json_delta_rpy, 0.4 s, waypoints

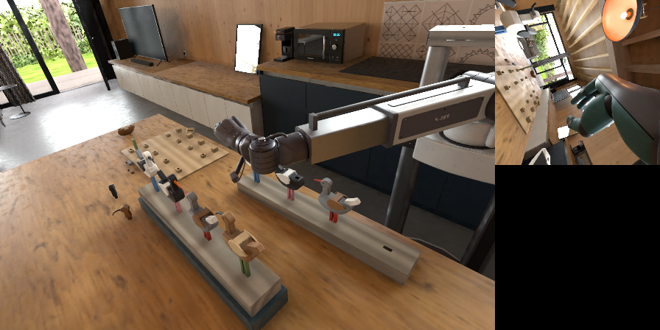R 554 -559 1159, -54 -64 -55, 18 -72 67, 22, tips 15 29 122, 24 66 123, 6 66 123, -9 32 78, -18 32 70. Base. Camera 1042 20 1541, -58 -60 -54, -66 74 -11

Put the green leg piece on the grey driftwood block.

{"arm": {"position": {"x": 0.0, "y": -1.4, "z": -0.7}, "thumb": {"thumb_x": -0.2, "thumb_y": -0.1, "thumb_z": 0.4}, "index": {"index_x": 0.0, "index_y": -0.3, "index_z": 0.0}, "middle": {"middle_x": 0.0, "middle_y": -0.3, "middle_z": 0.0}, "ring": {"ring_x": 0.2, "ring_y": -0.2, "ring_z": -0.6}, "little": {"little_x": 0.3, "little_y": 0.1, "little_z": 0.1}}, "base": {"forward": -2.7, "left": -120.8, "turn_left": -0.1}}
